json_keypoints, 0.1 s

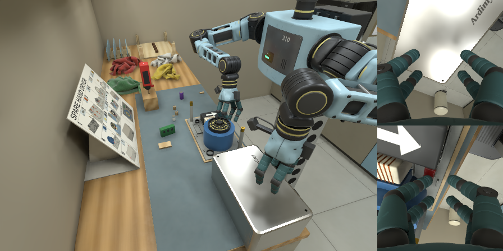R 309 31 922, 6 32 -95, -96 -25 -14, 20, tips 18 -18 131, 19 18 131, -19 18 131, -19 -18 131. L 383 417 1043, 0 0 -100, -87 -49 0, 58, tips 18 37 131, 19 -37 131, -19 -37 131, -19 37 131. Base. Camera 655 659 1440, -20 -76 -62, -96 28 -3
{"right": {"points": [301.8, -7.5, 1035.9, 328.2, 35.8, 925.3, 289.5, 25.7, 919.5], "thumb": [18.3, -18.2, 130.7], "index": [18.6, 18.4, 131.0], "middle": [-18.6, 17.9, 130.9], "ring": [-18.6, -17.6, 130.9]}, "left": {"points": [383.1, 416.9, 1162.6, 348.8, 397.4, 1042.7, 416.9, 435.8, 1042.5], "thumb": [18.3, 37.1, 131.5], "index": [18.6, -37.3, 131.0], "middle": [-18.6, -37.2, 131.0], "ring": [-18.6, 37.3, 131.3]}, "base": [0.0, 0.0, 0.000]}

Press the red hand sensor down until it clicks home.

{"right": {"points": [300.4, -8.2, 1023.8, 326.7, 34.8, 913.0, 287.8, 24.8, 907.3], "thumb": [18.4, -18.3, 131.1], "index": [18.6, 18.5, 131.0], "middle": [-18.6, 18.3, 131.0], "ring": [-18.6, -17.9, 131.0]}, "left": {"points": [383.0, 416.8, 1162.4, 348.6, 397.4, 1042.5, 416.8, 435.9, 1042.3], "index": [18.6, -36.5, 130.9], "middle": [-18.6, -37.5, 131.1], "ring": [-18.6, 37.8, 131.6]}, "base": [0.0, 0.1, 0.000]}
